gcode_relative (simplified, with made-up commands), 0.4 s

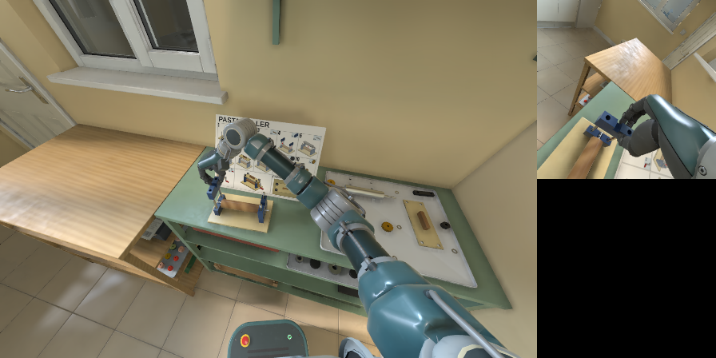R 545 153 152, -2 3 -100, 21 98 3, 13, tips 15 32 124, 23 60 125, 6 60 125, -10 43 56, -22 42 51. Base. Head -3 48. Camera 133 -6 620, 66 -4 -75, -6 -100 0

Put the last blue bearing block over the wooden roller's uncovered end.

G91 G1 X-0.8 Y-0.4 Z-7.3 A0.0 B0.0 C0.0 S0.4
